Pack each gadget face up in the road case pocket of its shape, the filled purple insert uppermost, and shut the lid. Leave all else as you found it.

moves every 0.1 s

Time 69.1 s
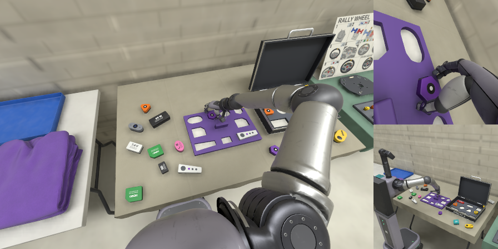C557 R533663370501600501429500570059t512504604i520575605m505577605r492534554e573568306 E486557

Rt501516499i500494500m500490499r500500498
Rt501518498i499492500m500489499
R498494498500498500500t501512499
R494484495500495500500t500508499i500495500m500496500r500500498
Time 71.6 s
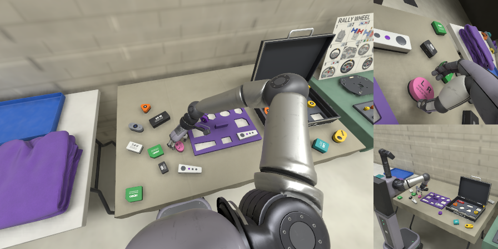C557 R489659323500600500415500447051t513508604i520572606m506572606r492534555e558566314 E486557

R499517500m500499500r499500500
R500517500r500500501
R500513499
hold
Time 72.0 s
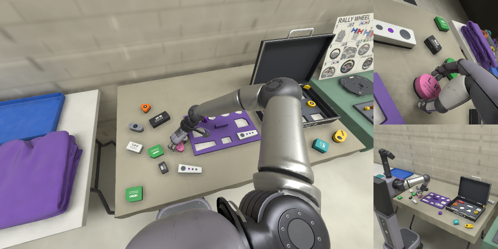C557 R490664323500600500415500448052t513507604i520572606m506572606r492534556e557570315 E486557

hold
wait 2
Rt500506500i500496500m500495500
hold
Ri500496500m500495500
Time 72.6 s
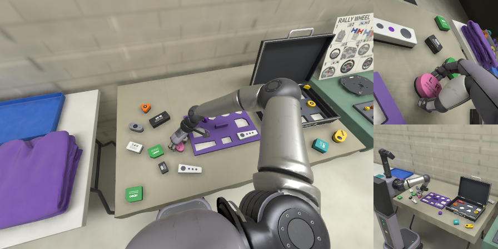C557 R489664323500600500415500448046t513511604i520569606m506568606r492534556e557571315 E486557

Rt500504500i500495500m500495500
Rt500504500i500495500m500494500
Rt500504500i500495500m500494500
Rt500499500i500494500m500499500
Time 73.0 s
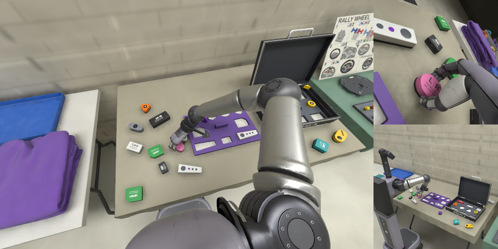C557 R489664323500600500415500448038t513513604i520564606m506564606r492534556e557571315 E486557

Rt500501500i500499500m500498499
Rt500508499i499497499m500496498r500500498
Rt501516498i499495499m500493498
Rt501520496i499493498m499492497r500500497
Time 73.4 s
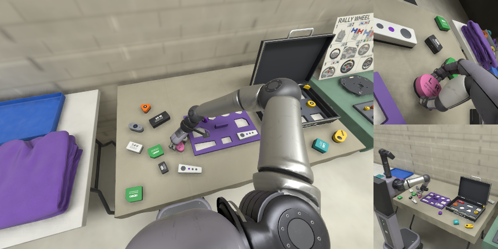C557 R489664324500600500415500448036t513514604i520563605m506563605r492534554e557571315 E486557

Rt501518497m499492498
Rt501518496i499491498m500490497r500500498
Rm500490498r500500498
Rr500500498
hold
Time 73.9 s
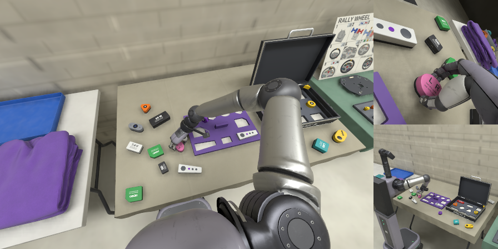C557 R489664323500600500415500448036t513515604i520563605m505563605r492534551e557571315 E486557

R499492500r500500498
R499480500500501500500
R506467505500506500500
R518457513500516500500r500501498
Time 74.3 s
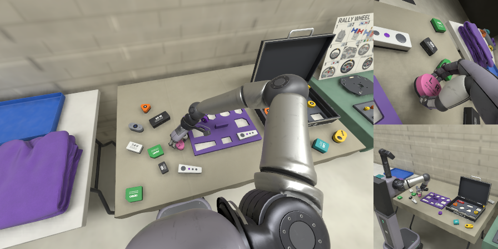C557 R491658324500600500413500451036t513515604i520563605m505563606r492534550e558567314 E486557

R531460523500526500500
R540471531500534500500
R545485536500539500500
R548494538500541500500r500501499
